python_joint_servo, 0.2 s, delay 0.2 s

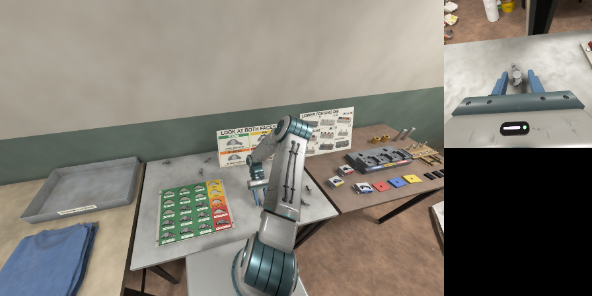R joints 36 61 20 103 -32 74 8, 344 -172 21, -77 2 -63, 3 100 0, 42. Torso joints 570. Base. Camera 5 130 787, 71 -18 -68, -24 -97 0
arm.servo_j([0.636, 1.069, 0.341, 1.800, -0.552, 1.284, 0.136])
arm.gripper.move(0.042)
torso.move(0.570)
base.move(0.000, 0.000, 0.000)

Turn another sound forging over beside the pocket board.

arm.servo_j([0.641, 1.089, 0.349, 1.784, -0.561, 1.301, 0.139])
